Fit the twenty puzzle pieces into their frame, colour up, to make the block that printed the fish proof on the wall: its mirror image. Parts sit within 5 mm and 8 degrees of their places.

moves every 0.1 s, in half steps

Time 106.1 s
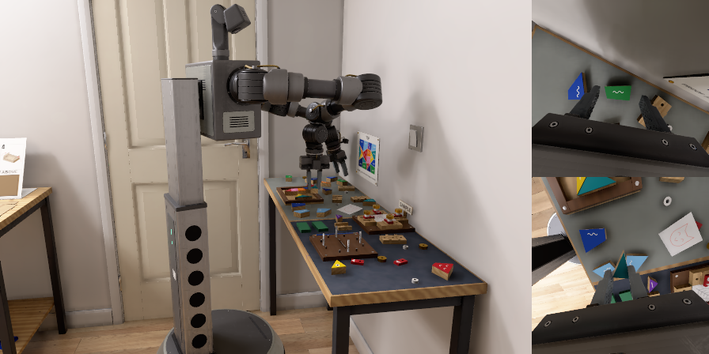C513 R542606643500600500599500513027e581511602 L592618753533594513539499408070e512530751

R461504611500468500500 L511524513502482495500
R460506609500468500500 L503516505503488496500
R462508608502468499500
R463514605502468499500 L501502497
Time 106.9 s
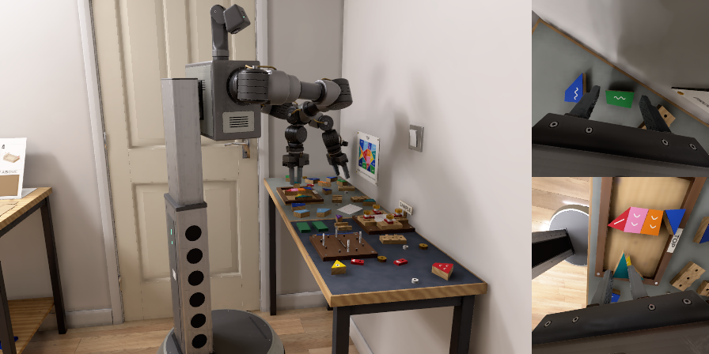C513 R527613685500600500584500554027e564514644 L593621755534593517545500411070e513533747

R486534540502484499500e475538526
R494526519502490499500
hold
hold
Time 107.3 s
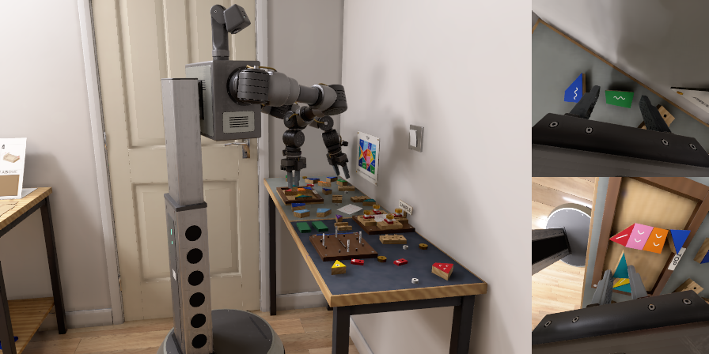C513 R526617689500600500581500559027e560520648 L593621755534593517545500411070e513533747

R500500500
hold
hold
R499506498
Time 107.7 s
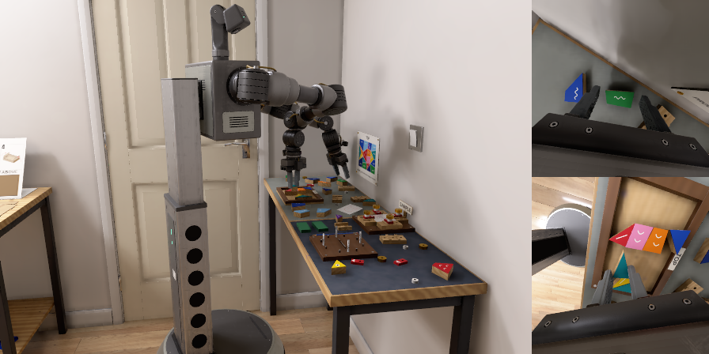C513 R526617689500600500581500559027e560520648 L593621755534593517545500411070e513533747

R502512499498502501500 L500500500
R502518499 L501504502
R500522500 L504510503
R500524500 L503518501
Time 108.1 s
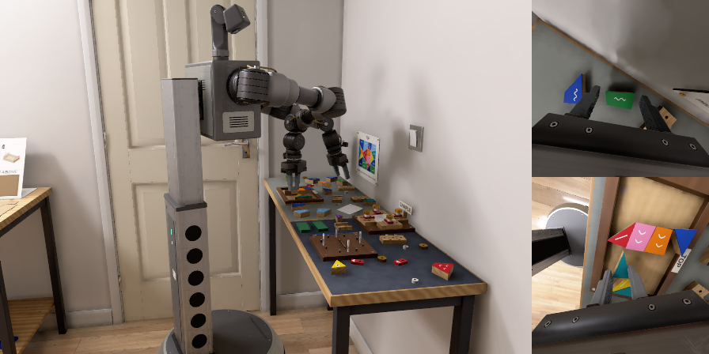C513 R526621689500600499581501558027e560522648 L593622755534593517545500411070e513534746

R500524500 L500520500
R503522501 L499520498
R503518501 L499520498
R504510500 L500514500
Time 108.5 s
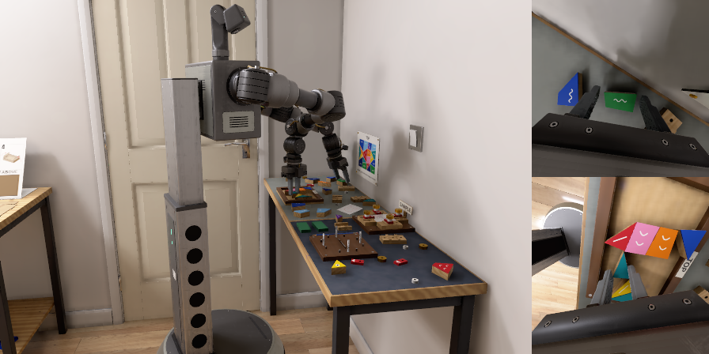C513 R526625689500600499581501558027e559526648 L593627755533593517545500411070e514536743

R502504499
hold
hold
R500500500500500500510 L499500498498500501480
R500500500500500500506
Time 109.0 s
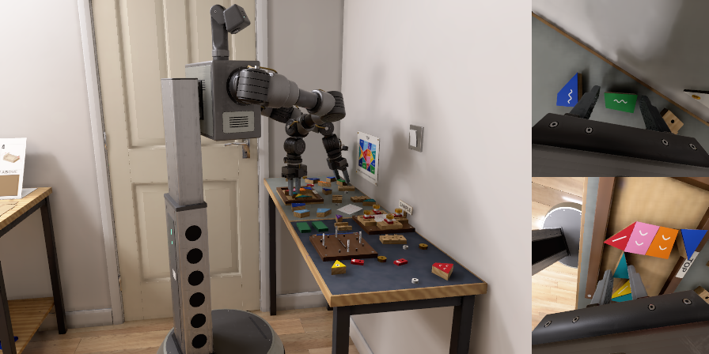C513 R527626689500600500581500558029e559526648 L593627755533593517545500411066e514537742

L500500500500500500500
hold
R500492500 L500490500
R500478500501504502500 L499474498500502500500
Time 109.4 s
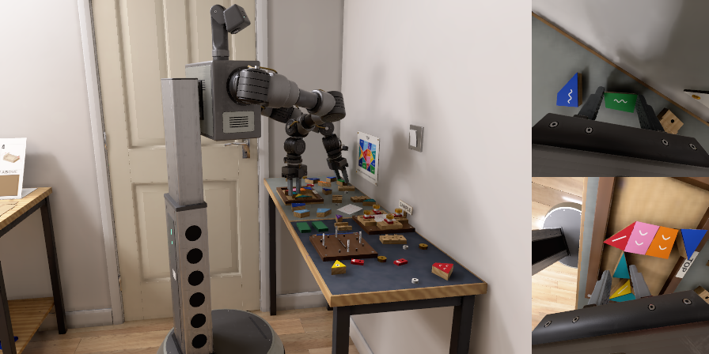C513 R527625689500600500581500558033e559526648 L593626755533593517545500411055e514537742

R508464498504512503526 L496462497500508500500
R520460495505520502500 L494462496500520500500
R535462489508528503500 L488468490500530500500e482472554
R548468485509534505500 L484470486500538500500e476470556
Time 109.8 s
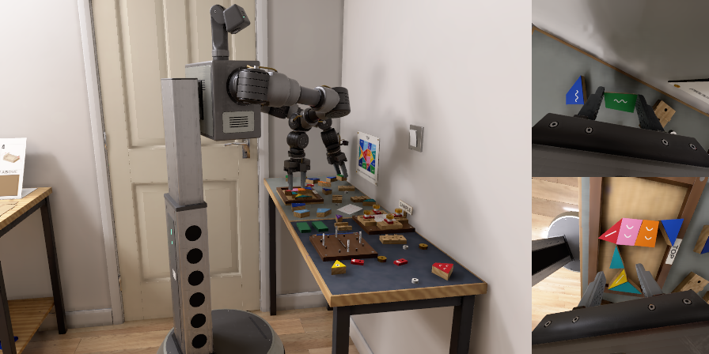C513 R530618688498600503588500547059e564522642 L592619754535593513534500406055e511531752

R560476482510536506500 L478476482498540501500e473476554
R563482482511536504500 L476478478498540501500e475478548
R565486482511536504500 L472484476500542500500
R563488482511536504500e531492436 L472486474500542500500
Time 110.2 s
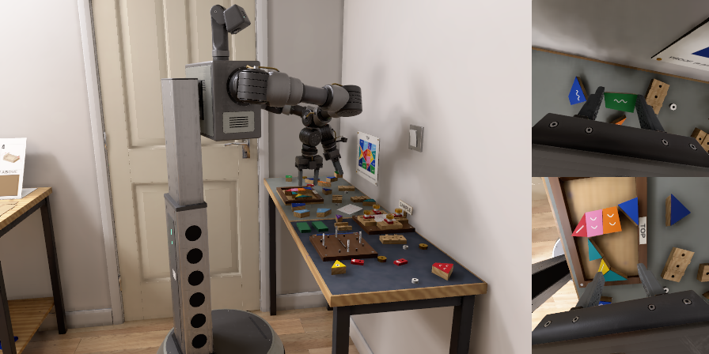C513 R543614684497599511597500523059e572520629 L587615750538593502506500400055e506527762

R566492481512538501500 L470490475498542501500
R565494482511536499500 L470494475498540501500
R565496482511536499500 L470496475500540500500
R565496482512536501500 L469496473500540500500
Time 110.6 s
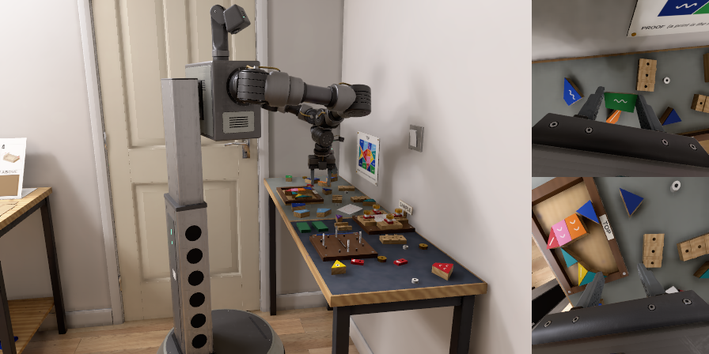C513 R556612681501598519600500497059e577519616 L581613745537593491477500403055e502525768

R565498482511538499500 L469498473500540500500
R566498481512538496500 L469500473500540500500
R565498482512536496500 L472500474500542500500
R566500481512536496500 L469500473498542501500
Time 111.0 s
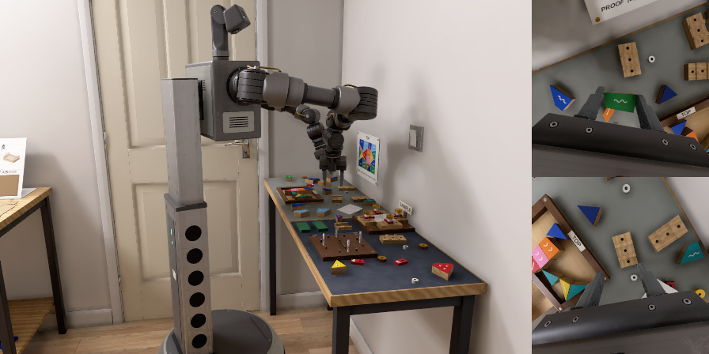C513 R570612677508596526596500471059e579521604 L575613739533593481450500413055e499523771

R565502482512536496500e505504460 L469500473498540501500e496486506
R565502482511536495500 L470500475500540500500
R565502482510536493500 L470498475500540500500
R565504482508538494500 L469500473500540500500
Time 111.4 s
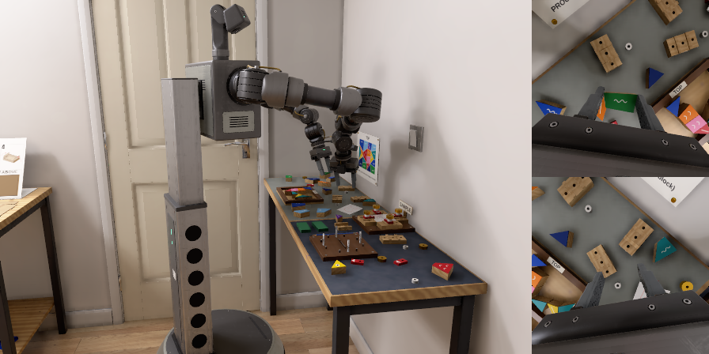C513 R583612673518594530585500448059e580522596 L569613734526593473428500431055e499521772

R566506481510538493500 L469500473500542500500
R566508481509536491500 L469500473500542500500
R564512480507536492500 L470500475500540500500
R563514482507536492500 L469500473500540500500
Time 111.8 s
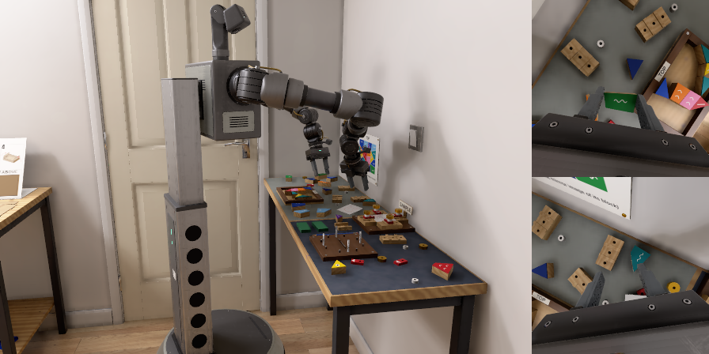C513 R596614669531591529569500427059e580525592 L562613728517593466411500455055e499519772

R556520483507534492500e496516497 L470498475500540500500
R549524487506532490500 L470500475501540502500
R536524491505526491500 L469500473501542502500
R517524494504518494500 L469500473500542500500e519482484
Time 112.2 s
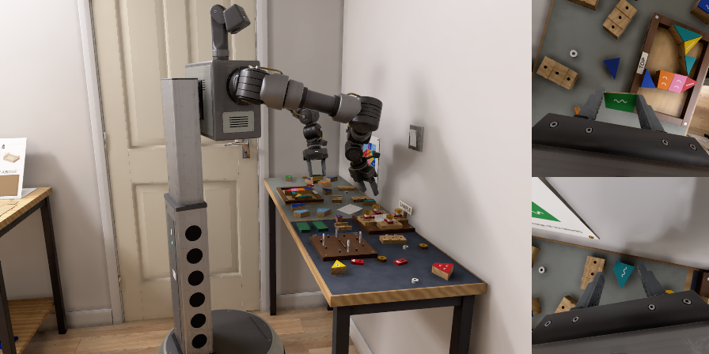C513 R606619666542588524551500414059e579529593 L556613723507593463402500482055e502517770

R507518496503512496500 L469498473500542500500
L469498473500540500500
L469498473500540500500
L469500473498540501500
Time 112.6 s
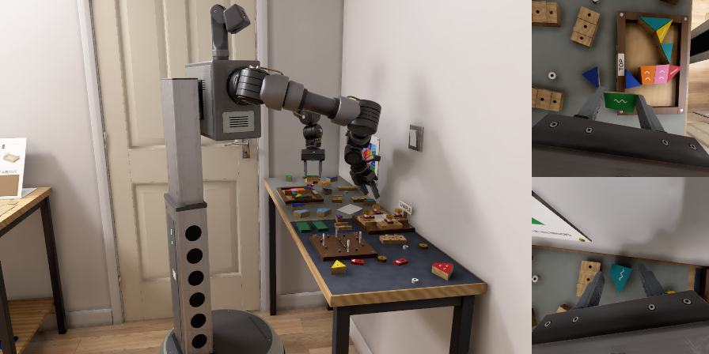C513 R607621666544587523546500411059e578532593 L550613718496593463401500511055e505514767

L469500473500542500500
R500500500 L469500473501540502500
L470498475501540502500
L469500473500542500500
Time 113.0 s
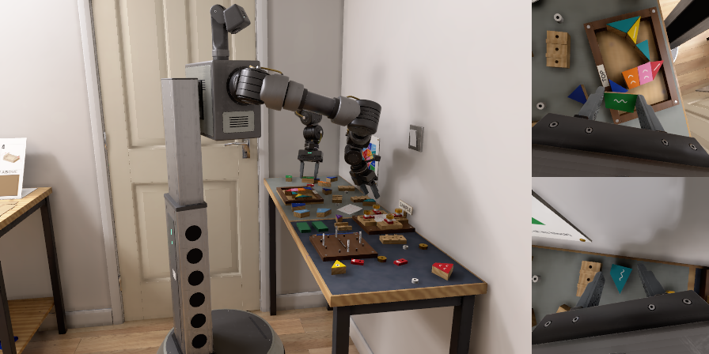C513 R607621666544587523546500411059e578532593 L543613712485593465408500539055e509512762

L471500472500542500500
L469500473500540500500
L470500475500540500500
L470500475500540500500e523482464
